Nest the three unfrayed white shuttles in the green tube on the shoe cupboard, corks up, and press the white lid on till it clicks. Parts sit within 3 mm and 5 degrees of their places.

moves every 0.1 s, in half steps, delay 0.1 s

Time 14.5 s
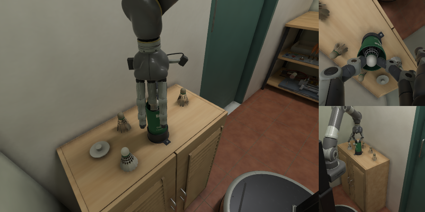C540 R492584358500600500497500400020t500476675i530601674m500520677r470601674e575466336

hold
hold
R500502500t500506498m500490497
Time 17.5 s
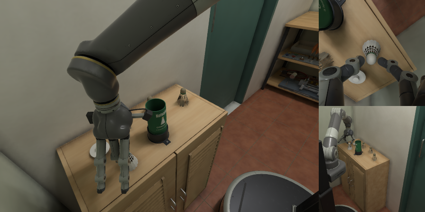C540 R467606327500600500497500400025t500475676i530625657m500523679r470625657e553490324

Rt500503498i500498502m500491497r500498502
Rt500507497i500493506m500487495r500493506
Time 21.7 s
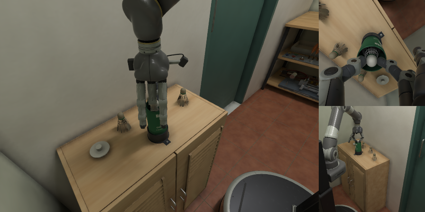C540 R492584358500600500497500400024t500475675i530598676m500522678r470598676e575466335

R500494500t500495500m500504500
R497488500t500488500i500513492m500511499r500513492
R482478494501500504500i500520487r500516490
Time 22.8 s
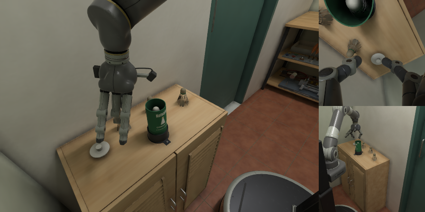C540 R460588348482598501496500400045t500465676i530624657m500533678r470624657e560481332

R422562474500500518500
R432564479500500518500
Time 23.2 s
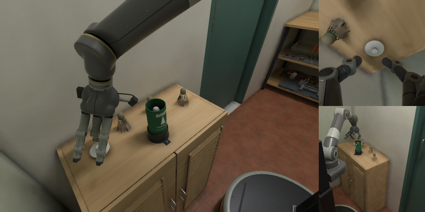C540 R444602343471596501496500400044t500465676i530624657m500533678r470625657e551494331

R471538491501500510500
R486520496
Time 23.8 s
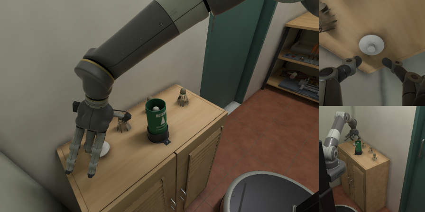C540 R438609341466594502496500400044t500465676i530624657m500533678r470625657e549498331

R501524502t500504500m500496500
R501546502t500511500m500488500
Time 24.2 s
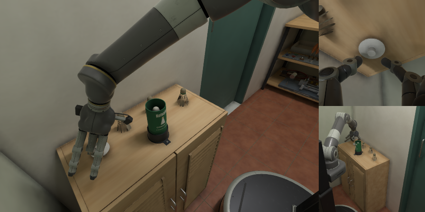C540 R438616341466594501496500400032t500471676i530624657m500527678r470625657e547503331

R502518499t500502500m500497499
R500510500t500505499i500496504m500492498r500496504
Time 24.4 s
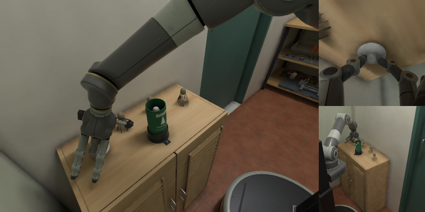C540 R438619341466594502496500400020t500476676i530624657m500520678r470625657e547504332

Rt500501500i500500501m500498499r500500501
R503504500t500504499i500497502m500492498r500497503
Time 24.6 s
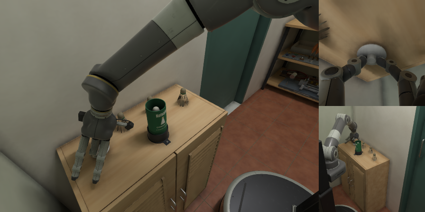C540 R438619341466594502496500400019t500477675i530623658m500519678r470624658e547504332

Rt500508498i500495504m500487496r500495504
Rt500509497i500492507m500485495r500491507
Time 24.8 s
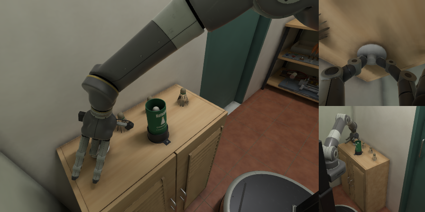C540 R438619341466594502496501400018t500477675i530621661m500519677r470622659e547504331

R500500500i500493505r500491507
R503486500t500509497i500495504r500492506e505490496
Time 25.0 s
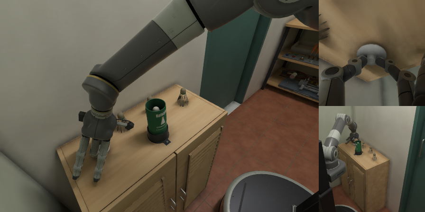C540 R438619341466594502496501400016t500478675i530616665m500518677r470618663e547504331

R507464502t500507498i500495503m500489496r500492505e512474495
R514438504t500504499i500493504m500494498r500492505e520454499
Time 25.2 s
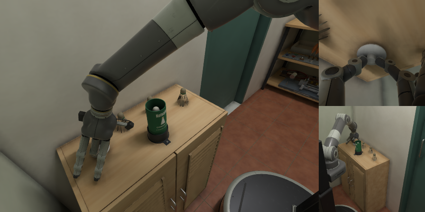C540 R439617341466594502496500400016t500478675i530612668m500517677r470612667e548501331

R523424509i500496502m500495499r500494504e531440502
R535420512i500496502r500494503e538432504
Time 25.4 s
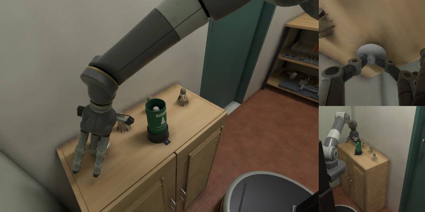C540 R441609342465594502496500400017t500477676i530607670m500517677r470607670e551494331

R547420515t500506498i500495503m500493497e546426505
R556420515i500494503m500491497r500496502e552424505
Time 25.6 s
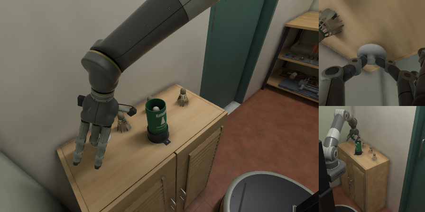C540 R444603343465594502496500400017t500477676i530606671m500518678r470605672e554490331

R561426519t500507498i500494503m500489496r500494503e556428507
R565432520499500498500t500508497i500495502m500488496r500494503e559432507
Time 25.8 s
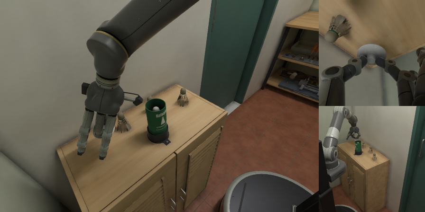C540 R451592345465594502497500400017t500478676i530601673m500518678r470602673e563477332

R571438521t500509497i500495502m500487495
R575444523i500496502r500497501
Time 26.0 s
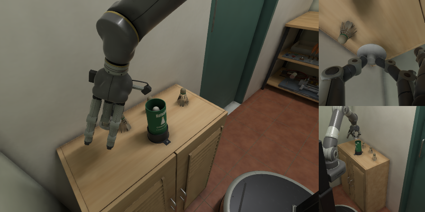C540 R459584347465594501497500400016t500478676i530598675m500517677r470597675e570470333

R579452524t500510497m500487495
R583462526i500498501
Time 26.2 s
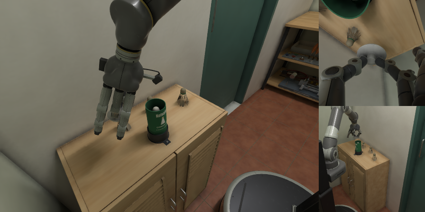C540 R467578350465594501497500400016t500478676i530596676m500517677r470595676e578463334

R586470526
R585486525
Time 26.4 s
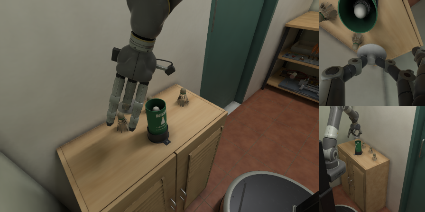C540 R474575352465594501497500400016t500478676i530595676m500517677r470595676e582460334

R578502523
R558512518t500508497m500489496r500499500
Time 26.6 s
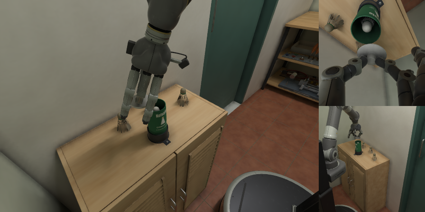C540 R486573355465594501497500400016t500478676i530595676m500517677r470595676e592455335

R537514513t500507498m500490497
R518510506t500506498m500492497
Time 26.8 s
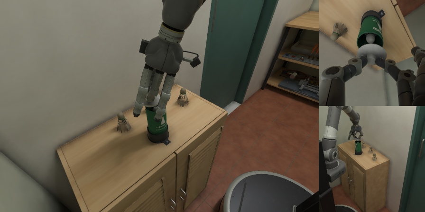C540 R492575357465594501497500400016t500478676i530594676m500517677r470594676e595453336

Rt500504499i500502499m500495499r500502499
R503500500i500504498r500505498
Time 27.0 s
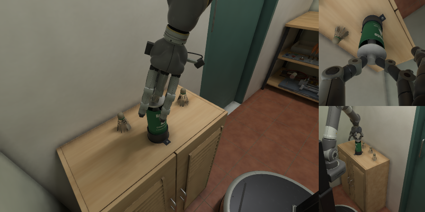C540 R493576358465594501497500400016t500478676i530595676m500518678r470594676e595453336

Ri500506497m500494498r500506498
R500502500r500506498
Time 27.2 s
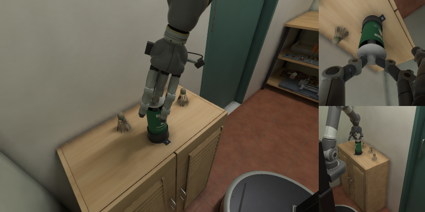C540 R493576358466594501497500400017t500478676i530596676m500518678r470596675e595453336

R498510501
R498520501i500503499r500502499
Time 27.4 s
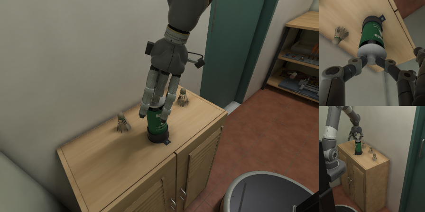C540 R493576358466594501497500400017t500478676i530600674m500518678r470601674e594454336

R500520503
R501518502
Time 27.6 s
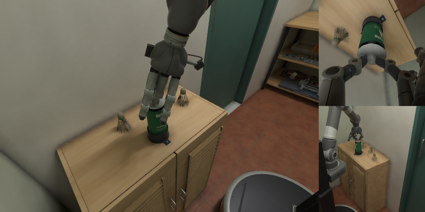C540 R493578358466594501497500400017t500478676i530601673m500518678r470602673e594454336

R500518500
R500520500
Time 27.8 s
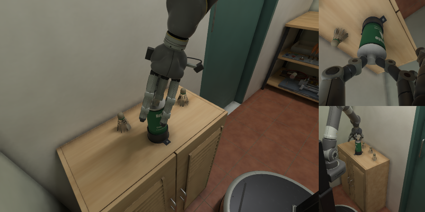C540 R493581358466594501497500400017t500478676i530603673m500518678r470602673e592455337

R500520500m500493498
R500524500t500505498i500498501m500491497r500498501
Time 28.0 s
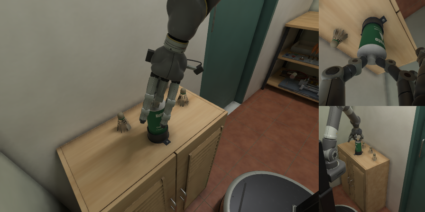C540 R493581358465594501497500400017t500478676i530603673m500518678r470602673e592455337

Rt500505498i500497501m500489496r500496502
Rt500507498i500496502m500488496r500495502
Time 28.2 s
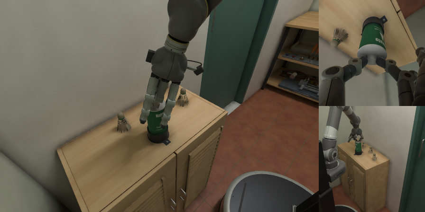C540 R493581358465594502497501400017t500478675i530602673m500519678r470601673e592455337

Rt500508498i500496502m500486496r500495502
Rt500509498i500496502m500485495
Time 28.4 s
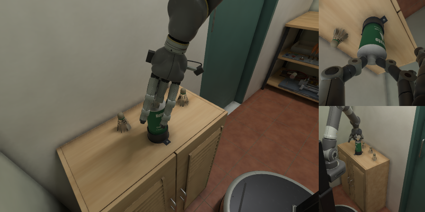C540 R493581358465594502497501400016t500478675i530599675m500518677r470597675e592455337

Rt500507498m500489496
R502512499t500502499i500501500m500496499r500501500
R502502499t500499500i500503499m500501500
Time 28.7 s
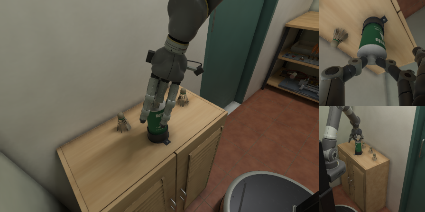C540 R493581358465594502497501400016t500478675i530596676m500518677r470596675e592455337

R500500500t500497500m500502500
R500500500t500496500m500504500
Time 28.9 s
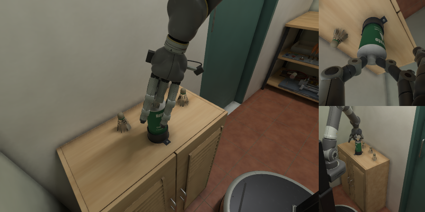C540 R493581358466594502497501400018t500478675i530599675m500519677r470597675e592455337

R500496500t500495500m500504500
R500488500t500485501i500512492m500513501r500513492
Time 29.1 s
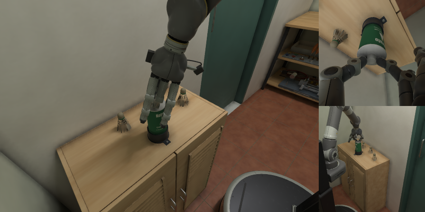C540 R493581358466594501497500400022t500476675i530599675m500521677r470597675e592455337

R500468500t500478501i500518488m500521501r500517490
R504450499t500473501i500520487m500527501r500516490
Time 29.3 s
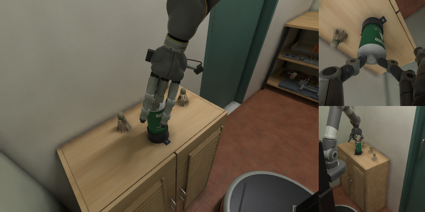C540 R493579358466594501497500400035t500469675i530605671m500528678r470603672e594454337

R513430497t500472500i500513490m500528500r500514490
R522418494t500471500i500509493m500528500r500512491
